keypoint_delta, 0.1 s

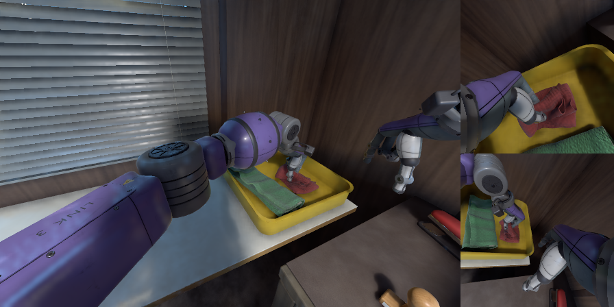R 314 205 288, 0 100 0, 12 0 99, 58, tips 15 -3 124, 15 97 126, 7 43 74, -10 41 66. L 216 352 467, -1 100 0, -73 0 -68, 7, tips 15 -25 126, 17 -51 125, 6 -44 73, -10 -41 64. Base. Head 12 30. Camera 1228, 0 50 87, 100 0 0

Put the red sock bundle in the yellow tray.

R500500501500500495501501503t500500501i500500500m500500499r500500500 L500504500505500505494500495t499493499i500501500m500500500r500500499 B500500500
